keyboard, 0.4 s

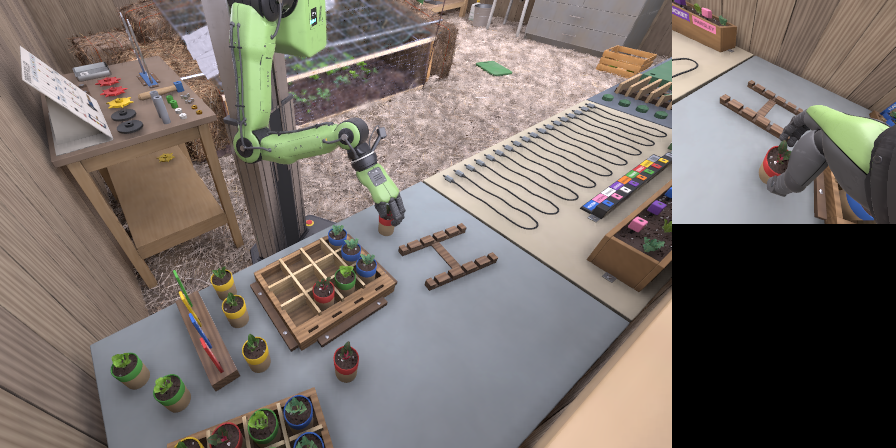R 125 595 660, 15 98 9, 49 0 -87, 58, tips 15 10 124, 24 84 126, 6 83 125, -10 40 66. Base. Camera 1485, -1 69 72, 100 2 0

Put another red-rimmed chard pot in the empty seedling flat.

> f9 q1 x4 thumb 0 -4 0 index 0 1 0 middle 0 1 0
